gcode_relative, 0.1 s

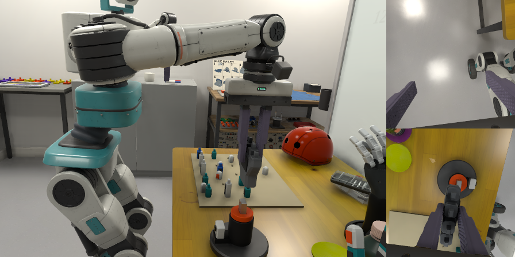R 431 -420 203, 0 1 -100, -100 -2 0, 26. L 220 380 275, 0 0 -100, 0 -100 0, 128. Base. Camera 265 -973 432, 7 95 -29, 100 -5 5

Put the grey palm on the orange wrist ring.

T1 G91 G1 X-4.6 Y-11.5 Z-3.7 A0.0 B0.0 C0.0 S0.0
